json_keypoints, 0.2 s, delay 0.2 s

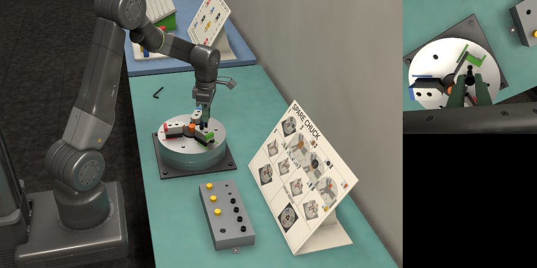R 488 277 200, 0 -1 -100, -43 -91 0, 15. Base. Camera 195 -969 1051, 17 79 -59, 98 -22 0
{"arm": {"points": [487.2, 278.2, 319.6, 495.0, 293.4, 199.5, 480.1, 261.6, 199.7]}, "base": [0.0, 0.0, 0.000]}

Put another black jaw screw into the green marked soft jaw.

{"arm": {"points": [487.5, 277.6, 316.3, 492.0, 286.8, 196.3, 483.5, 268.7, 196.2]}, "base": [-0.1, -0.1, 0.000]}
